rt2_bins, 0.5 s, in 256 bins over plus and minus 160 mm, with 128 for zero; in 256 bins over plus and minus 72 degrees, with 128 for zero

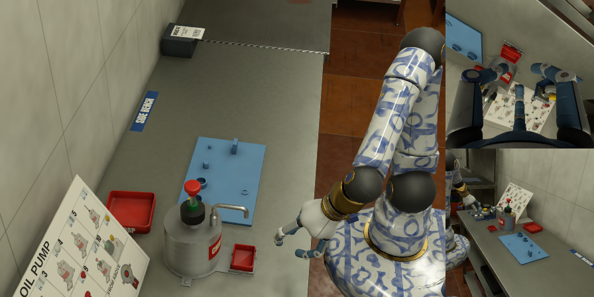R 326 161 145, 48 -9 -87, 6 100 -7, 44, tips 0 -30 147, 26 15 146, -26 15 146. Base. Camera 374 1039 1159, 10 -75 -65, -99 -15 2

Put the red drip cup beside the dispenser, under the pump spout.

1 128 128 128 128 128 128 177 128 128 128 128 128 128 128 128 128 128 128 128
